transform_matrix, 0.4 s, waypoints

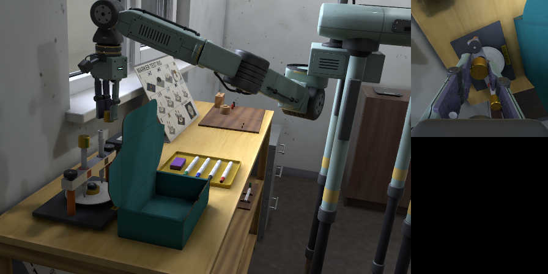R 708 382 222, 0 -1 -100, -92 38 0, 25. Base. Camera 226 1334 521, 21 -92 -32, -97 -25 7
matrix: -0.381 -0.925 -0.001 0.708 -0.925 0.381 -0.010 0.382 0.009 -0.003 -1.000 0.222; gripper: 0.025
base: 0.000 0.000 0.000

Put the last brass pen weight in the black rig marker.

matrix: -0.381 -0.924 0.003 0.712 -0.924 0.381 0.000 0.394 -0.001 -0.003 -1.000 0.219; gripper: 0.015
